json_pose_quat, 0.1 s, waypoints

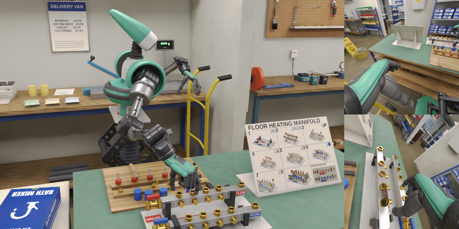R 26 -803 134, 2 0 -100, 81 -59 2, 46, tips 15 5 124, 15 88 126, 6 44 74, -10 41 64, -22 40 59. L 336 22 263, -39 -38 -84, -66 75 -3, 96, tips 15 12 123, 21 -106 124, 4 -106 125, -13 -107 122, -28 -104 102. Base. Camera -313 -1709 724, 29 90 -31, 95 -30 1
{"right": {"position": [0.026, -0.803, 0.134], "rotation": [0.006, 0.892, 0.453, 0.006], "gripper": 0.046, "thumb": [0.015, 0.005, 0.124], "index": [0.015, 0.088, 0.126], "middle": [0.006, 0.044, 0.074], "ring": [-0.010, 0.041, 0.064], "little": [-0.022, 0.040, 0.059]}, "left": {"position": [0.336, 0.022, 0.263], "rotation": [0.256, 0.335, -0.900, 0.113], "gripper": 0.096, "thumb": [0.015, 0.012, 0.123], "index": [0.021, -0.106, 0.124], "middle": [0.004, -0.106, 0.125], "ring": [-0.013, -0.107, 0.122], "little": [-0.028, -0.104, 0.102]}, "base": [0.000, 0.000, 0.000]}

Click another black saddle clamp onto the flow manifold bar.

{"right": {"position": [0.035, -0.789, 0.141], "rotation": [0.008, 0.834, 0.551, 0.009], "middle": [0.006, 0.044, 0.073], "little": [-0.022, 0.039, 0.059]}, "left": {"position": [0.337, 0.022, 0.264]}, "base": [0.000, 0.000, 0.001]}
